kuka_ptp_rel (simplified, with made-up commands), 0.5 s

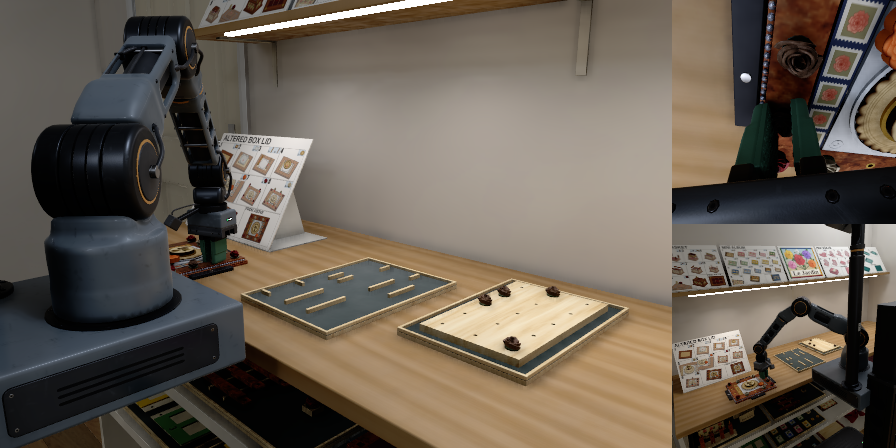R joints -46 52 86 0 41 27, 417 376 830, 1 0 -100, -33 94 0, 15. Torso joints 518. Base. Camera -180 -663 1165, 66 71 -22, 73 -68 -1

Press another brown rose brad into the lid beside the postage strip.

PTP_REL {A1 -0.05, A2 -2.23, A3 1.45, A4 -0.18, A5 0.36, A6 -0.25}
GRIP(29.9)
